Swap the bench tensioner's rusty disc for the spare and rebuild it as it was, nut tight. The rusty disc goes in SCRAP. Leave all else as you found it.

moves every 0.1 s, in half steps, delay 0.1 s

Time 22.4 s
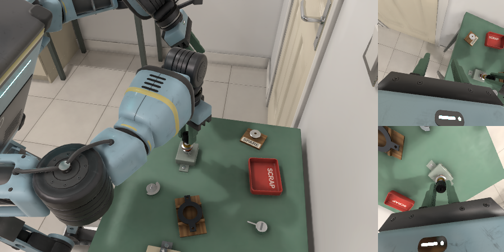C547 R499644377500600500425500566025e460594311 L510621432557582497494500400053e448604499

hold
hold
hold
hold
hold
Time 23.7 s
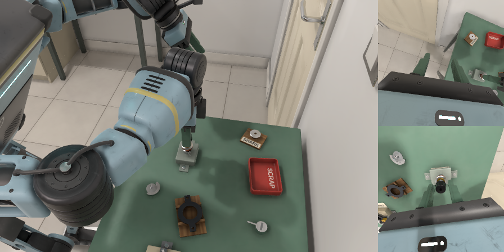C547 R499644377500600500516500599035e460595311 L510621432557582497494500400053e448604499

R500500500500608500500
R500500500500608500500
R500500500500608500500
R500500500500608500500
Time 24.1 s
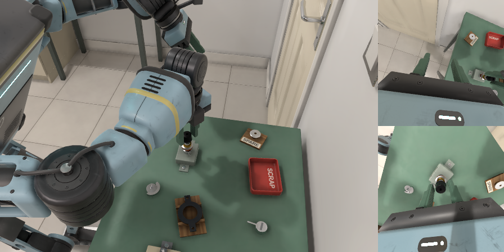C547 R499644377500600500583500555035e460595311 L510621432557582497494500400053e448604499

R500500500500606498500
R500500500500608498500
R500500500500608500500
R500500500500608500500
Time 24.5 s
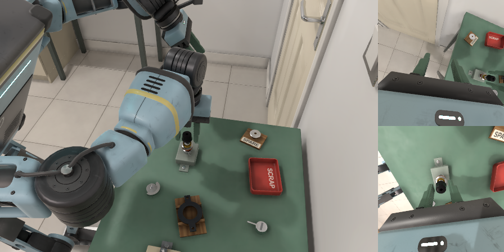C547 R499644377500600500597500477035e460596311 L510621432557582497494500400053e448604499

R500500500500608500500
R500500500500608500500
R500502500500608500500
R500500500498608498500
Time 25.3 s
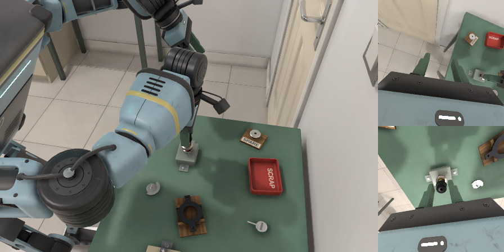C547 R499644377500600500470500405035e460598312 L510621432557582497494500400053e448604499

R500500500500606498500
R500500500500608500500
R500500500500608500500
R500500500500608500500
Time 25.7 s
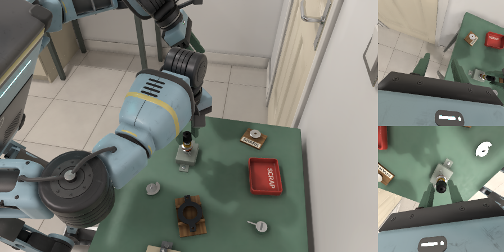C547 R499644377500600500410500456035e459599312 L510621432557582497494500400053e448604499

R500500500500604500500
R500500500500570500500
R500500500500528500500
hold
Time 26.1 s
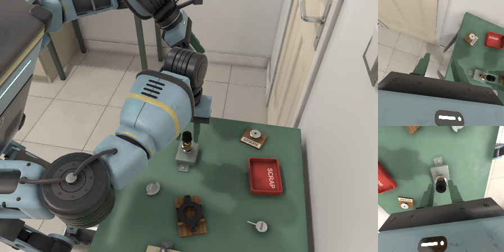C547 R499644377500600500401500517035e459600312 L510621432557582497494500400053e448604499

R500500500500500500465
hold
hold
hold
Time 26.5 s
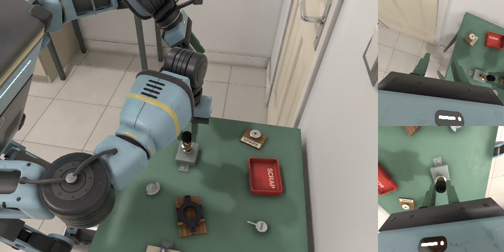C547 R499644377500600500402500518025e459600312 L510621432557582497494500400053e448604499

R500500500500496500500
R500500500500462500500
R500500500500420500500
R500500500500398500500
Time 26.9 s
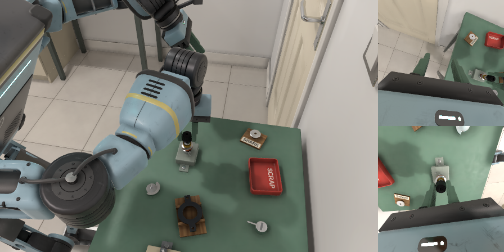C547 R499644377500600500400500497025e459600312 L510621432557582497494500400053e448604499

R500500500500394500500
R500500500500392500500
R500500500500392502500
R500500500500392502500
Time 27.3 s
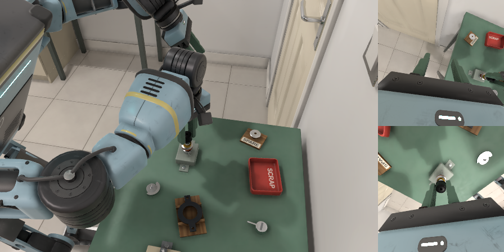C547 R499644377500600500433500426025e459598312 L510621432557582497494500400053e448604499

R502500500500392502500
R502500500500392502500
R502500500500392500500
R502500502500392500500
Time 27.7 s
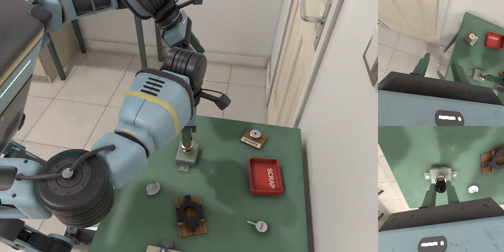C547 R499644377500600500509500400025e460597311 L509621432557582497494500400053e448604499

R502500502500394500500
R502500502500394500500
R500500502500392502500
R500502502500390502500
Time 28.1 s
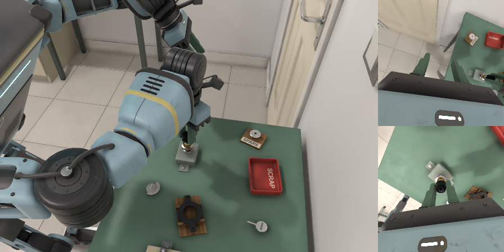C547 R499643377500600500579500438025e460596311 L509621432557582497494500400053e448604499

R500502502500392500500
R500502502500392500500
R500502502500392502500
R500502502500392502500
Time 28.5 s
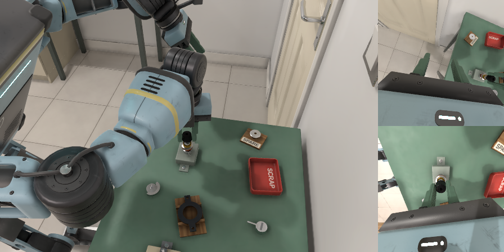C547 R499643377500600500599500516025e460595311 L510621432557582497494500400053e448604499

R500502502500392502500
R498502502500392502500
R498502502500392502500
R498502502498392502500
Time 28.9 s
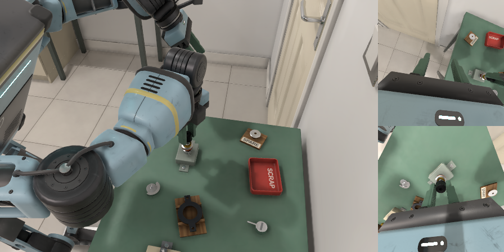C547 R499643377501600500556499583025e460595311 L510621432557582497494500400053e448604499

R498502502498392502500
R498502502498392502500
R498502500498392502500
R498502500498392502500
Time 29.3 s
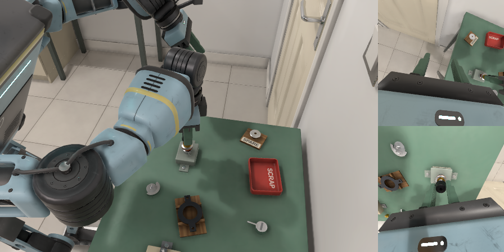C547 R499643377501600500478500597025e460594311 L510621432557582497494500400053e448604499

R498502500498396502500
R498502500498430502500
R498502500498472500500
R498502500500494500500
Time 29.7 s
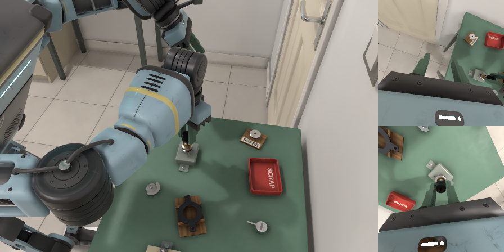C547 R499643377500600500425500566025e460594311 L510621432557582497494500400053e448604499

hold
R498502500498500500511
hold
R500502500500502500500
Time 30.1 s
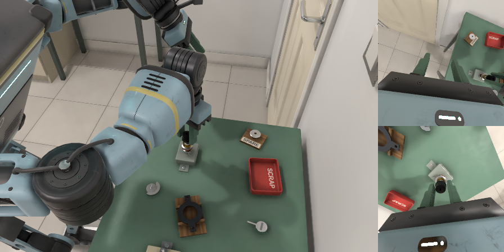C547 R499644377500600500424500565036e460594311 L510622432557582497494500400053e448604499

hold
hold
R500498500
R500498500500504500500
R500498500500536500500
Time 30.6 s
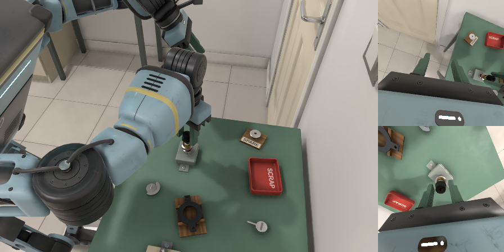C547 R499644377500600500425500566036e460594311 L510621432557582497494500400053e448604499

R500498500500580500500
R500500500500602500500
R500500500500606500500
R500500500500608498500
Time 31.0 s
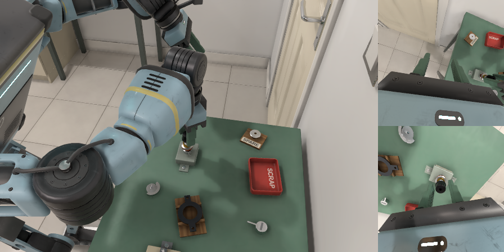C547 R499643377500600500465500594036e460594311 L510621432557582497494500400053e448604499

R500500500500608498500
R500500500500608500500
R502500500500608500500
R500500500500608500500
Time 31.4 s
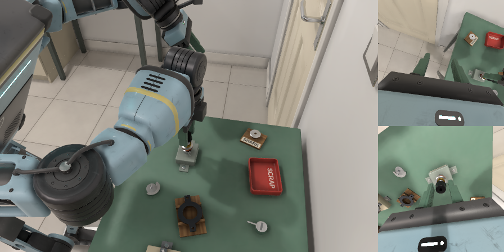C547 R499643377500600500545500589036e460594311 L510621432557582497494500400053e448604499

R500500500500608498500
R500500500500608498500
R500500500500606500500
R500500500500608500500
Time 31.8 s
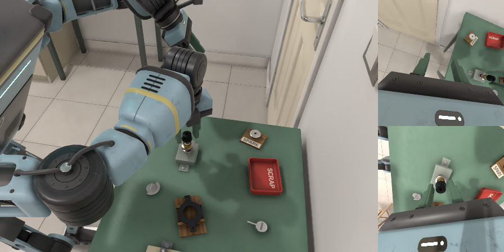C547 R499643377500600500596500528036e460595311 L510621432557582497494500400053e448604499

R500500500500608500500
R500500500500606500500
R500500500500606498500
R500500500500608498500
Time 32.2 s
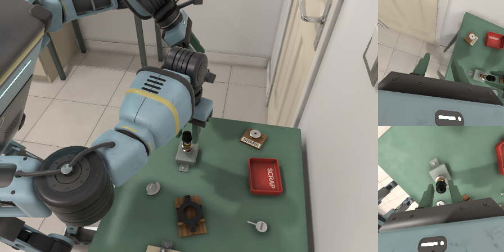C547 R499643377500600500586500449036e460596311 L510621432557582497494500400053e448604499

R500500500500608500500
R500502500500608500500
R500502500500608500500
R500500500500608500500
